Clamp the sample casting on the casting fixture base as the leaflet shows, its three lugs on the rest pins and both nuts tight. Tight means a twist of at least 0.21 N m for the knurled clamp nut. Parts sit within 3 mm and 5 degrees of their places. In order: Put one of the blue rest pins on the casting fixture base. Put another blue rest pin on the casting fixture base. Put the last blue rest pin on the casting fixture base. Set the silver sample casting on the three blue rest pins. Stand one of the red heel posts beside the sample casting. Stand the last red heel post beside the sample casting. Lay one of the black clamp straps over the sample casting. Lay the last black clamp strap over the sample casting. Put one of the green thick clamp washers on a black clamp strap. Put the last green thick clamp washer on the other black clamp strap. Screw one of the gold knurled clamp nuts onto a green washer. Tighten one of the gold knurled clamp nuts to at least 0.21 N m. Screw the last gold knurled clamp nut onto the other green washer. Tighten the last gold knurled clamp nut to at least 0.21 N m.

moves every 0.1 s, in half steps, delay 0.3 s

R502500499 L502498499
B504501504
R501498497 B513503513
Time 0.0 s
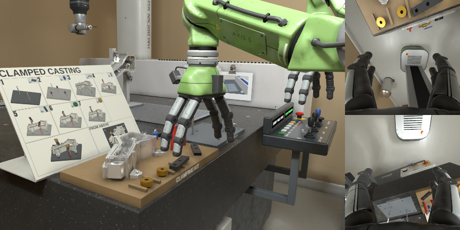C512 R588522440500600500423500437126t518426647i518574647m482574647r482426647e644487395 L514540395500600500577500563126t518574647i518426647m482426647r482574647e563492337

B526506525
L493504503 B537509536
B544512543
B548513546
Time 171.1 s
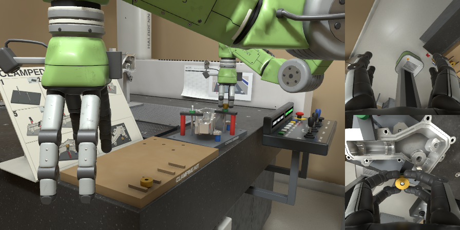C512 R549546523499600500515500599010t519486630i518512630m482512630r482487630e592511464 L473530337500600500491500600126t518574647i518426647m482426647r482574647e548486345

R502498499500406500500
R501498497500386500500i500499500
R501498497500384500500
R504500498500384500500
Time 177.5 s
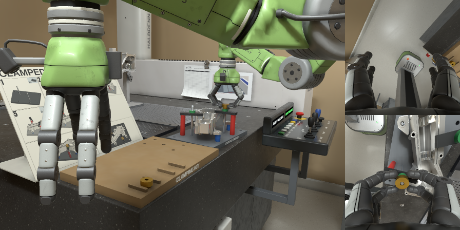C512 R549546523500600500402500522017t518484631i518516631m482516631r482484631e592508463 L473530337500600500491500600126t518574647i518426647m482426647r482574647e548486345

R502498499500382500500
R501498497500384500500
R502498499501382502500
R501500497501384502500
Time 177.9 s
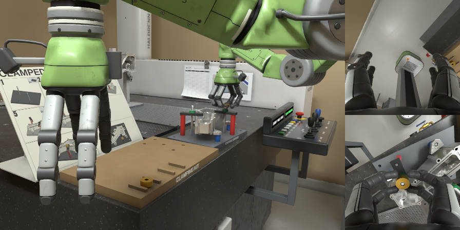C512 R549546523500600500422500437015t518485631i518516631m482516630r482484631e592506463 L473530337500600500491500600126t518574647i518426647m482426647r482574647e548486345

R502500499502384499500
R502498499502382499500
R501498497500382500500
R502498499500384500500
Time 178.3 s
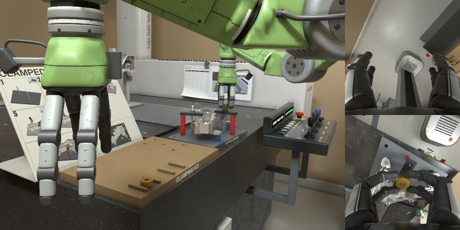C512 R549546523500600500500500400015t518485631i518516631m482516630r482484631e593503462 L473530337500600500491500600126t518574647i518426647m482426647r482574647e548486345

R502500499500384500500
R502498499501384502500
R504498498501384502500t500502500i500497500m500497500r500503500
R504498498500382500500t500505500i500495500m500495500r500505500
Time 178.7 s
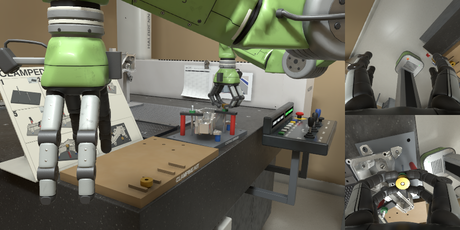C512 R549546523500600500579500438015t518485631i518516631m482516630r482484631e593500462 L473530337500600500491500600126t518574647i518426647m482426647r482574647e548486345

R502500499500382500500i500495500m500495500r500505500
R502500499500382500500t500504500i500495500m500495500r500505500
R502498499500392500500t500503500i500495500m500495500r500505500
R502498499501434502500t500503500i500498500m500495500r500505500
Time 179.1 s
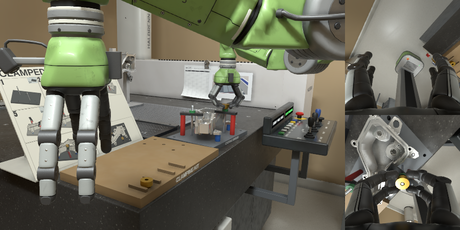C512 R549546523500600500597500523011t518487631i518514631m482514631r482486631e594497461 L473530337500600500491500600126t518574647i518426647m482426647r482574647e548486345

R502500499501476502500t500498500i500501500m500501500r500505500
Rt500501498i500497498m500497498r500503498
Rt500504497i500492496m500493496r500507495
R500498500500510500500t500508495i500487493m500489493r500510492
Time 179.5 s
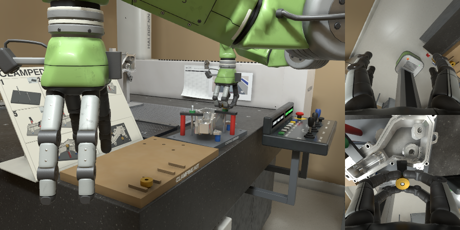C512 R549546523500600500557500582002t518491631i518509631m482508631r482491631e594494461 L473530337500600500491500600126t518574647i518426647m482426647r482574647e548486345

R500498500500550500500t500510493i500483489m500484489r500516489
R502496499500594500500t500511493i500483488m500483488r500517488
R501496497500614500500t500512492i500482486m500480486r500519486
R499496498500618500500t500514491i500480485m500477484r500522484
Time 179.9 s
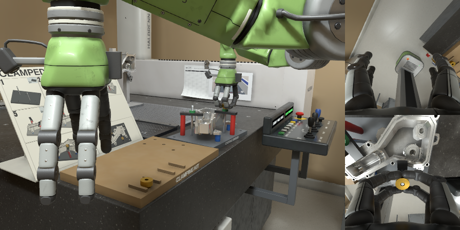C512 R549547523500600500558500582000t518493629i518507630m482506630r482494630e594494461 L473530337500600500491500600126t518574647i518426647m482426647r482574647e548486345

R500496500500618500500t500515489i500478482m500475481r500524481
R502496499500618500500t500515489i500477482
R502496499500618500500t500516489i500477481m500475480r500524480
R502496499500618500500
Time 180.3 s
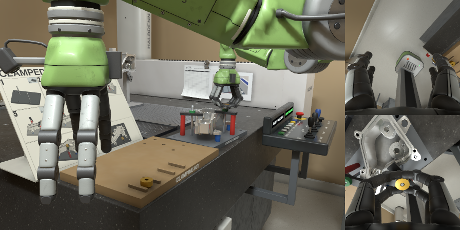C512 R549547523500600500599500516000t518494628i518505629m482507629r482495629e594497461 L473530337500600500491500600126t518574647i518426647m482426647r482574647e548486345

R502496499500616500500t500516488i500476480
R502498499500618500500t500516487m500474478
R502498499500618500500m500474479r500525479
R502498499500618500500t500516488i500476481m500475480r500524480
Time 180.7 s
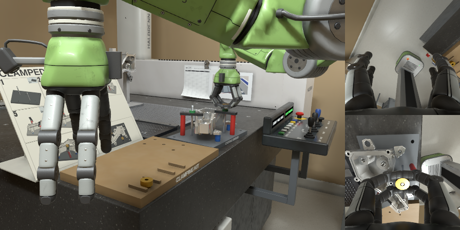C512 R549547523500600500574500433000t518495630i518504630m482505630r482496630e593501461 L473530337500600500491500600126t518574647i518426647m482426647r482574647e548486345

R500498500500616500500t500515489i500478482m500477481r500523481
R502498499498618501500t500513491i500481486m500480485r500519485
R502498499498616501500t500511492i500483488m500482487r500517487
R502500499499618498500i500484488
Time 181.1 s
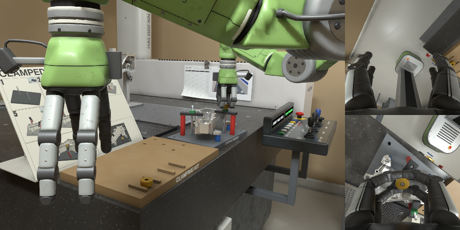C512 R549546523500600501493501400000t518495630i518504630m482505631r482496631e593504462 L473530336500600500491500600126t518574647i518426647m482426647r482574647e548486345

R502500499500618500500m500483488r500516488
R502498499500618500500
R502498499498616501500r500517487
R502500499498616501500
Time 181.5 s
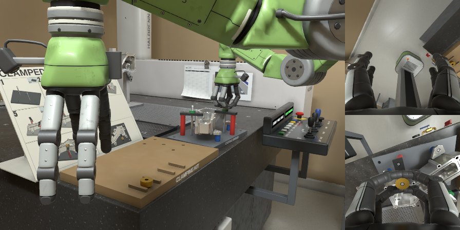C512 R549546523500600500418500443000t518495630i518503631m482505631r482496631e592506463 L473530337500600500491500600126t518574647i518426647m482426647r482574647e548486345

R502498499500618500500
R502498499500618500500
R502500499500616500500
R502498499500616500500r500516488
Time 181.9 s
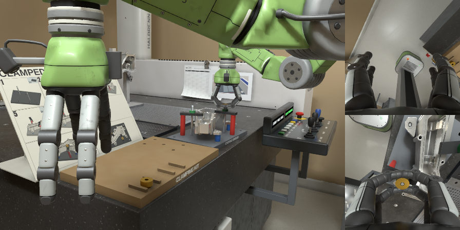C512 R549547523500600500404500529000t518495630i518503631m482505631r482496631e592508463 L473530337500600500491500600126t518574647i518426647m482426647r482574647e548486345

R502498499500618500500t500506495i500491492m500489492r500510492
R502500499500602500500t500496499i500502497m500501497r500498497
R502498499500518500500t500490501i500511500m500510499r500489499
R502498499501428502500t500489502i500512501m500511500r500489500
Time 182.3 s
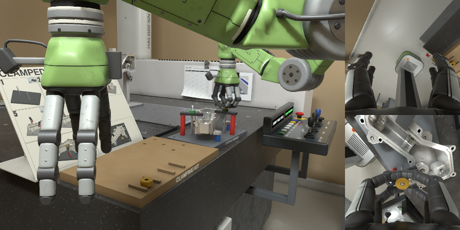C512 R549547523500600500463500593000t518495630i518503631m482505631r482496631e592510464 L473530337500600500491500600126t518574647i518426647m482426647r482574647e548486345

R501496497501390502500t500490502i500512502m500511502r500490501
R501498497500384500500i500506501r500493501
R501500497500382500500t500499499i500502500m500502500r500498500
R502500499500382500500t500501499i500499500
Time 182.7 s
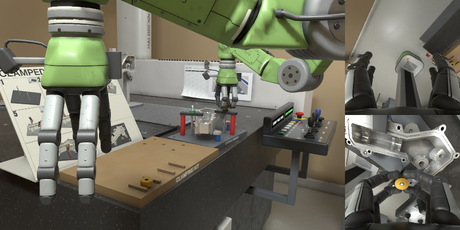C512 R549547523500600500477500597008t518487631i518511630m482511630r482489630e592510464 L473530337500600500491500600126t518574647i518426647m482426647r482574647e548486345

R502500499500384500500m500499500
R502498499500384500500t500501500r500501500
R502498499500382500500
R502498499500382500500
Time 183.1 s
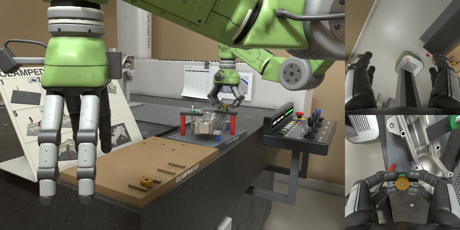C512 R549547523500600500410500543017t518483631i518516631m482516630r482483630e592509463 L473530336500600500491500600126t518574647i518426647m482426647r482574647e548486345

R502498499501382502500
R501498497501384502500
R502498499502384499500
R502500499502382499500
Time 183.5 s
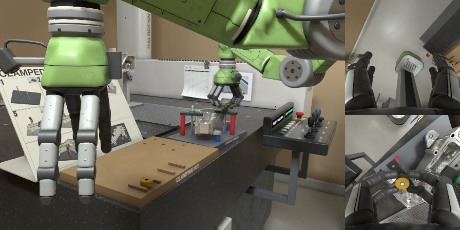C512 R549547523500600500410500456015t518484631i518515631m482516631r482484630e592507463 L473530337500600500491500600126t518574647i518426647m482426647r482574647e548486345

R502500499500384500500
R502498499500384500500
R504498498500384500500
R501498497500382500500
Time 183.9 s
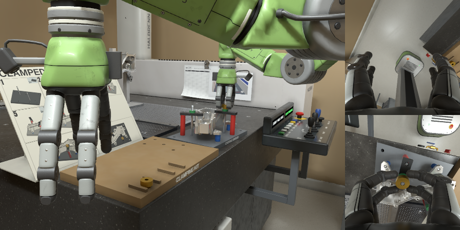C512 R549547523500600500478500402015t518484631i518515631m482516631r482484630e593505462 L473530337500600500491500600126t518574647i518426647m482426647r482574647e548486345

R502498499501382502500
R502498499501382502500
R502498499500384500500
R501500497500384500500t500502500i500497500m500497500r500503500
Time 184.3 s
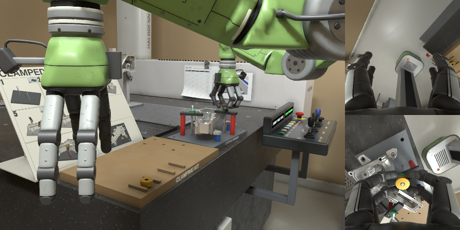C512 R549547523500600500563500422015t518484631i518515631m482516631r482484630e593501462 L473530337500600500491500600126t518574647i518426647m482426647r482574647e548486345

R502498499501384502500t500505500i500495500m500495500r500505500
R502498499501382502500i500495500m500495500
R502498499502382499500t500504500i500495500m500495500r500505500
R502500499502392499500t500503500i500495500m500495500r500505500
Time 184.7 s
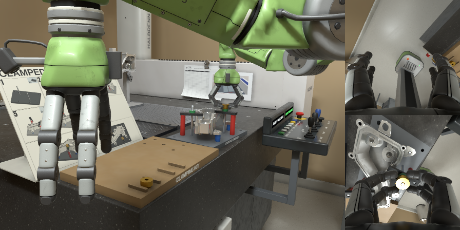C512 R549547523500600500600500500014t518485631i518515631m482515631r482485630e593498461 L473530337500600500491500600126t518574647i518426647m482426647r482574647e548486345

R502498499500434500500t500503500i500495500m500501500r500505500
R502498499498486501500t500504500i500500499m500502500r500500499
R502500499500546500500t500504500i500500499r500499500
R502500499500594500500t500502500i500498499m500499500r500501500
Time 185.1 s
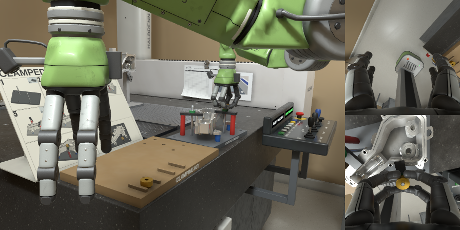C512 R549547523500600500564500577004t518490631i518509631m482509631r482490631e594495461 L473530336500600500491500600126t518574647i518426647m482426647r482574647e548486345

R502498499500614500500t500505496i500488494m500488494r500512494
R504498498500616500500t500511490i500479485m500478485r500521485
R504500498501618502500t500516486i500474479m500474479r500526479
R502498499501618502500t500516488m500477482
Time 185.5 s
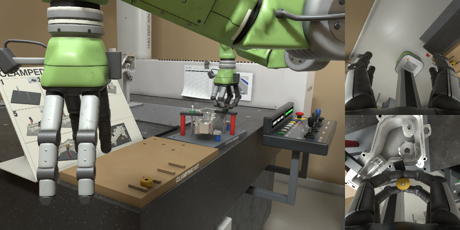C512 R549547523500600500582500557000t518493631i518509631m482511631r482491631e594496461 L473530337500600500491500600126t518574647i518426647m482426647r482574647e548486345

R502496499500618500500i500476481r500523482
R502496499500618500500
R502498499500618500500t500516488i500476480m500476482r500524481
R502498499500616500500t500517487i500476479m500476481r500524480
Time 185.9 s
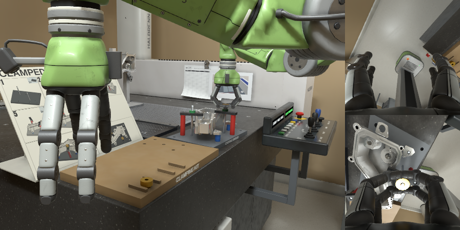C512 R549547523500600500596500472000t518495629i518504629m482506629r482496629e594500461 L473530337500600500491500600126t518574647i518426647m482426647r482574647e548486345

R502498499500618500500
R502498499500618500500i500476479
R501498497498616501500t500516488i500477481m500477482r500523481
R501498497498618501500t500515488m500477483r500523482
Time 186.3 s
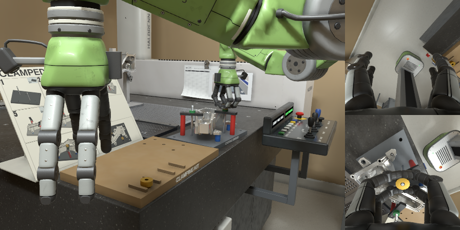C512 R549547523500600500537500407000t518495630i518503630m482505630r482496630e593503462 L473530337500600500491500600126t518574647i518426647m482426647r482574647e548486345

R502500499500616500500t500514489i500479483m500478484r500522483
R502500499500618500500t500513490i500480484m500480485r500520485
R499500498500618500500t500513491i500482486m500481487r500518486
R500500500500618500500m500481486
